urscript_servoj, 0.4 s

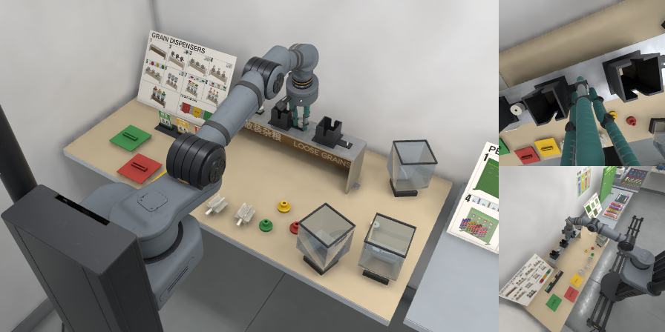R joints 11 -11 72 40 -14 63 -41, 797 -19 187, 24 4 -97, 37 -93 5, 27. Torso joints 861. Base. Camera -351 -510 1164, 62 38 -69, 52 -86 -1
servoj([0.1896, -0.1856, 1.2632, 0.7066, -0.2424, 1.0939, -0.7091])
rq_move(200)
set_torso([0.861])
set_base([0.000, 0.000, 0.0000])

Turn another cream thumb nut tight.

servoj([0.0979, -0.0693, 1.2358, 0.7717, -0.2192, 1.0417, 0.1831])
rq_move(204)
